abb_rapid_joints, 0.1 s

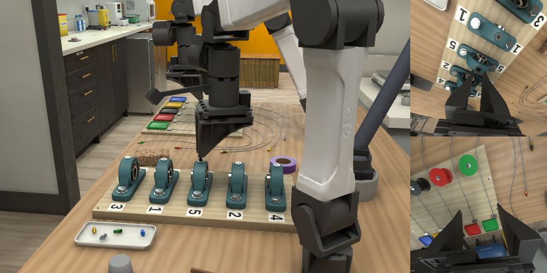R joints 1 28 72 84 90 1, 397 -294 107, -6 1 -100, 0 100 1, 75. L joints 46 3 104 73 90 -111, 300 114 100, 0 0 -100, 39 -92 0, 20. Camera 117 795 386, 23 -91 -34, -97 -25 0
T_ROB_R: MoveAbsJ [0.7,27.7,71.8,83.7,89.5,0.7], vmax, fine, tool0;
T_ROB_R: g_MoveTo 75.0;
T_ROB_L: MoveAbsJ [45.7,3.0,104.2,73.0,90.1,-111.2], vmax, fine, tool0;
T_ROB_L: g_MoveTo 20.4;

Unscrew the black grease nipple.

T_ROB_L: MoveAbsJ [45.6,3.3,105.6,71.4,90.1,-111.2], vmax, fine, tool0;
